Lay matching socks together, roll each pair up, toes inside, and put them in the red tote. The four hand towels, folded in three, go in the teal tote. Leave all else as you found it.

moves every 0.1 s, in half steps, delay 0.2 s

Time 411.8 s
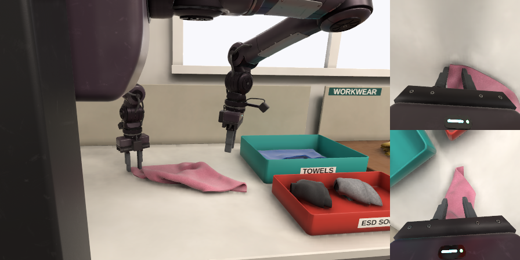C515 R531567443492600503468500405036e573469384 L446598469500600500581500558033e404490420

L496502494500500502508
L496502494500500500497
hold
hold
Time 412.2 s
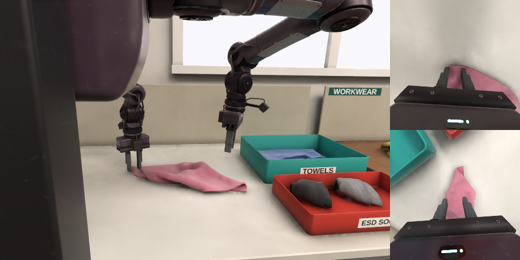C515 R531567443492600503468500405036e573469384 L446598469500600501581499558029e404490420

L496502494498500502497
hold
L496502494500500500497
L496504494
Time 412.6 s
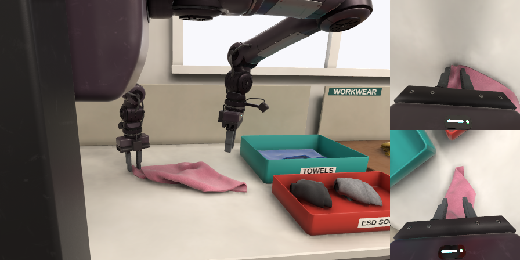C515 R531567443492600503468500405036e573469384 L446598469500600500582500558025e404490420

L494504494500500500497
hold
L496502494498500502497
hold
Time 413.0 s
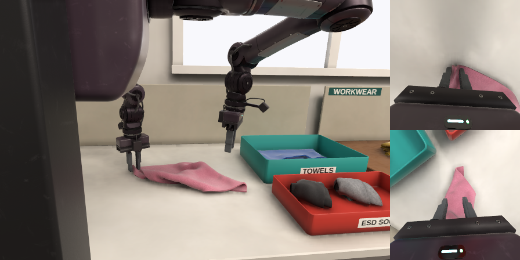C515 R531567443492600503468500405036e573469384 L446598469501600501582499558020e404490420

L496502494500500500497
L496502494500500500500
L494502494500500500497
hold
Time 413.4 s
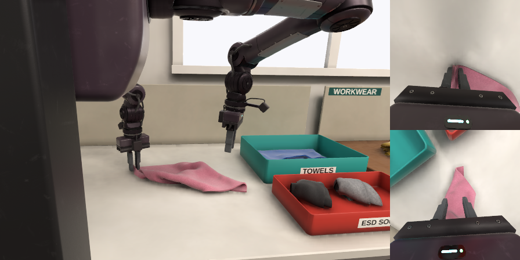C515 R531567443492600503468500405036e573469384 L447598469500600500582499558014e404490420

L494502494500500502497
hold
L496504494498500500497
hold
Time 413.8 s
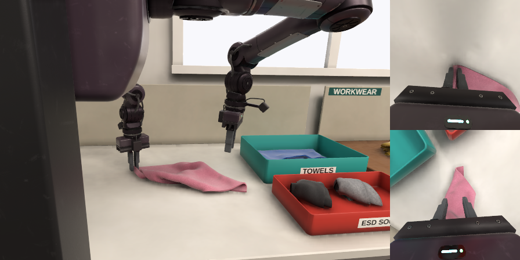C515 R531567443492600503468500405036e573469384 L446598469500600501582500558008e404490420

L496502494
hold
hold
L496504494500500502508
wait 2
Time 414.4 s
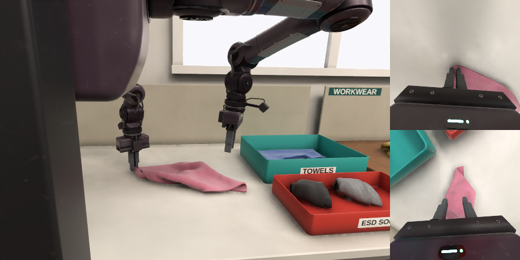C515 R531567443492600503468500405036e573469384 L446598469500600500582500558005e404490420

hold
hold
hold
L496504494500500500490
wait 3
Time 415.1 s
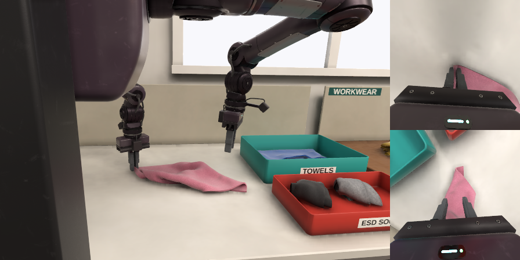C515 R531567443492600503468500405036e573469384 L446598469500600500582500558006e404490420

hold
hold
hold
R496498502502498500500 L495488490500494500500
R494496506502494500500 L497470486500490500500
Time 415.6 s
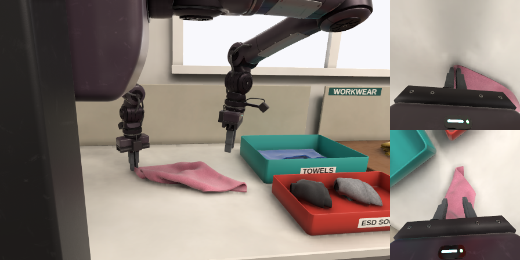C515 R531567443492600503468500405036e573469384 L446598469500600500582500558004e404490420

R491494509500492500500 L497452486498486500500
R489492513500492500500 L499442482498482500500
R489494515500490500500 L498444478500474502500
R487494515500488500500 L500448476500470502500
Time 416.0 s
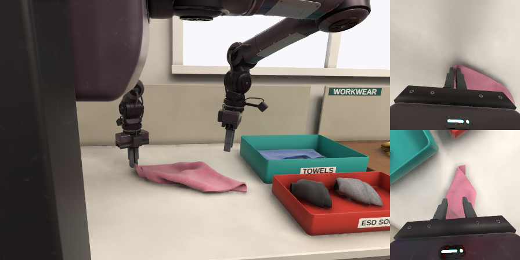C515 R530567445492600503471501404036e573469385 L446592468500600500578500563004e399486422

R485494515500488500500 L500452478500468500500
R485494517500488500500 L500452478500468500500
R483494519500490500500 L500456476498468500500
R483494519502490500500 L502460476500468500500e490478503
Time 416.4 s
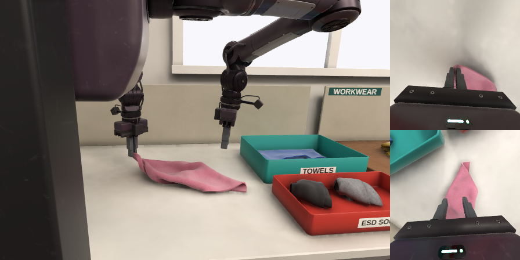C515 R527566449492600502479500402036e571469390 L447580464500600500563500578004e392481423

R483496517502488500500 L502464476500468500500e496468504
R483496515500488500500 L500468476500468500500e494472502
R485496517500490500500 L502472476500470500500e498476502
R485494517500490500500 L502476474498470500500e500476500
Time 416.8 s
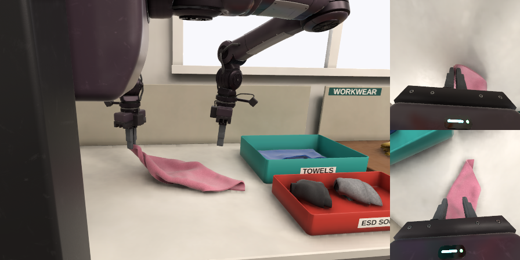C515 R524565453491600502488501401036e569468395 L448572459499600500542500591004e388476424

R485494515500490500500 L498480474500468500500e498478502
R487496515500490500500 L498482474500468500500e498478502
R485496515500490500500 L498482474500468500500
R485496515502490500500 L496482474500468500500e496476500
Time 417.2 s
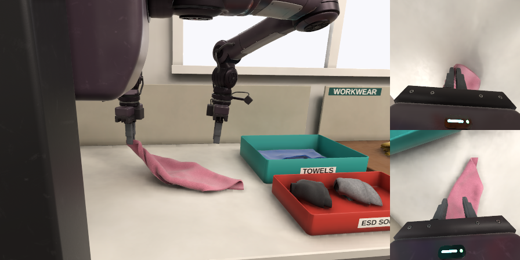C515 R521564458491600501496500400036e566467400 L448567454499600500520500598004e386470424

R485496515502490500500 L496484472500468500500e496470500
R487496515500490500500 L496484472500468500500e492482501
R487496513500490500500 L494486472500468500500e492484499
R487498513500490498500e482498523 L492486473500468500500e494482498
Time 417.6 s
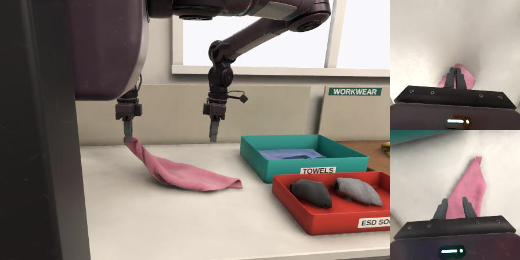C515 R518564462491600500504501400036e563467404 L448563448499600500496500600004e384465424

R487496515500490498500 L492488471500468500500e492494499
R485494515502490500500 L492488471500468500500e486496499
R487498513500490500500 L492492471498468500500e490492499
R489498513500490500500 L492494473500470500500e496488498
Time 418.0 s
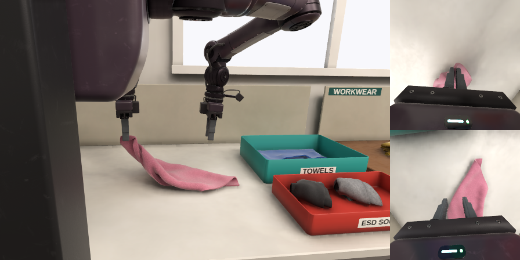C515 R515564466492600499513500401036e559466410 L447560442499600500469500595004e381462424

R491496511500492500500 L492496477500474500500e494490498
R492498505500494500500 L495498480500482500500
R496498502 L495498488500490500500
hold
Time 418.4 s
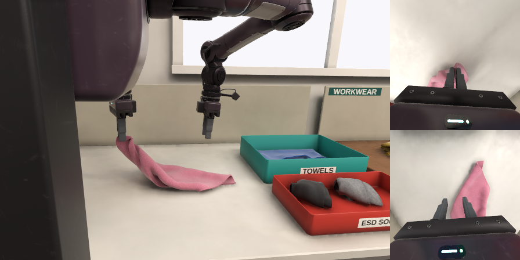C515 R513564468491600499519500402036e557466412 L446559437500600500451500587004e380460423

hold
hold
hold
R496498494500504506500 L498492502500498498500
R493500490501506512500 L496482506502496498500
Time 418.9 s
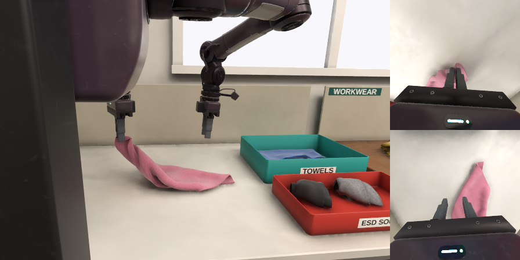C515 R513564469491600498520500402036e557466413 L445559436500600500448500585004e379460423

R491502485499510520500 L493470511502494498500
R489502483498512526500 L493464515504492496500
R487504481498514528500 L491462519504490496500
R483504481500514528500 L490462521502490496500
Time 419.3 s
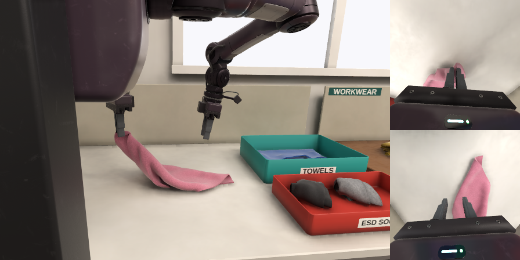C515 R512564467480598499514502401036e560467409 L445554438501600501445500583004e377458423

R479504482500514528500 L490462523502490496500e491470493
R479502482498514528500 L490460523504490496500e495458490
R478500480498514528500 L490460525504490496500e491466491
R478500480500514528500 L488462523504490496500
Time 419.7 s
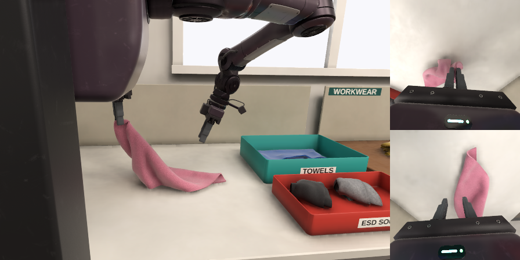C515 R508565464460591501503502400036e565470401 L443546444504600503439500579004e373453421

R476502480500514528500 L486462525504490496500
R476502480502514528500 L486462525504488498500
R475500482506514526500 L486460529504488498500
R470500480506514526500 L486460529504488498500
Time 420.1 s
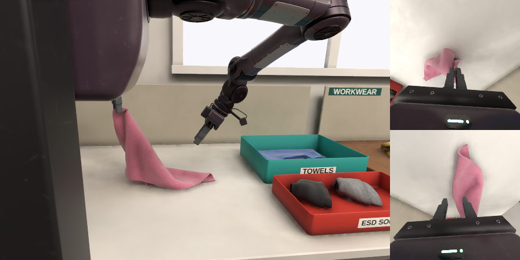C515 R503566460441581505492501400036e569472394 L440538449507600506433500574004e370447419

R468500480506516528500 L484462529502486498500
R466500478508516527500 L482462531504486496500
R462500479508516525500 L482462533504486496500e497474488
R460500479506516526500 L480462534504486498500e503464486
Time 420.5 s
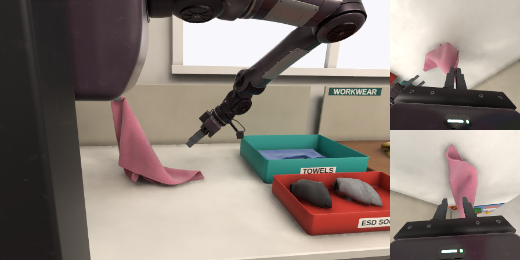C515 R497567456428567516480502402036e572474387 L438529457508599509426500568004e368444417

R460498477506516526500 L479460536504486498500e503470488
R460498477506516526500 L481462536504486496500
R467500482506512522500 L482470527504488498500
R473498486505508516500 L485478519502492498500
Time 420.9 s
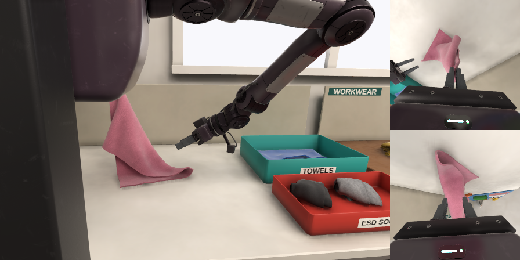C515 R489567451419551528468501405036e573476383 L434521465509599513420500560004e367438414

R485498491 L493486511
R496498494502502502500
hold
R500498498500500500500
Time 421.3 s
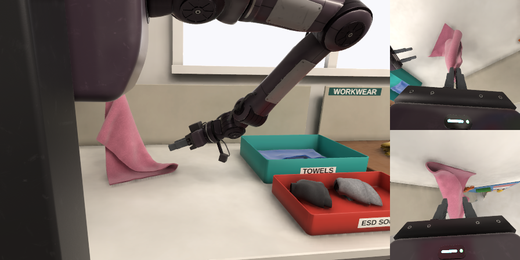C515 R484567449416542534463500407036e573478383 L431517469510599514417501556004e366437413

hold
hold
hold
R498494498 L498494496
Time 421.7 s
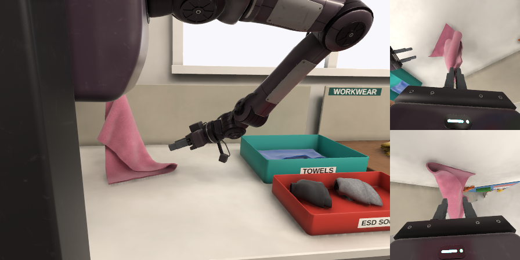C515 R485567449416542534463500407036e573478383 L432517469510599514417500556004e366437413

R498482498e499484508 L498482496e504484502
R498468498e497466508 L498466496e504468502
R498454496e498458504 L498454496e504458502
R500448496e502456496 L498448496e506458502
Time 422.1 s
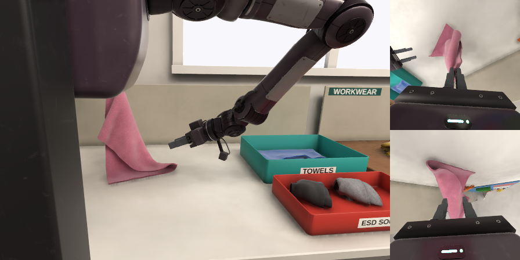C515 R484564449416542534463500407036e573477383 L432514469510599514417501556004e366435413

R500452498e500458500 L498452496e506460502
R498460496e498462504 L498458496e504462504
R498456498e498460504 L498458498e504460504
R498456498e498458504 L498458498e504458504
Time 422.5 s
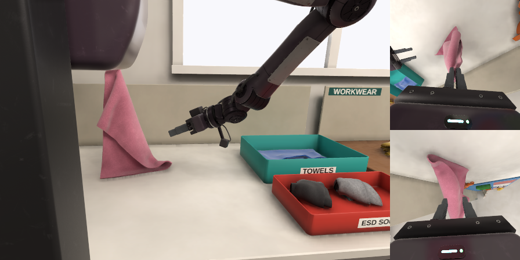C515 R485554449416542534463500407036e573467383 L432504469510599514417500556004e366426413

R498464498e497462510 L498466496e504462504
R498482496e495478512 L498480496e504478504
hold
R498498498
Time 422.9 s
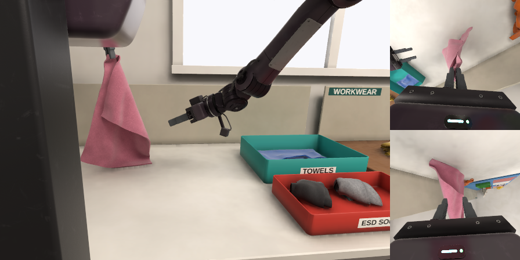C515 R484546449416542534463500407036e573458383 L432496469510599514417500556004e366416413

L498498498
hold
hold
hold
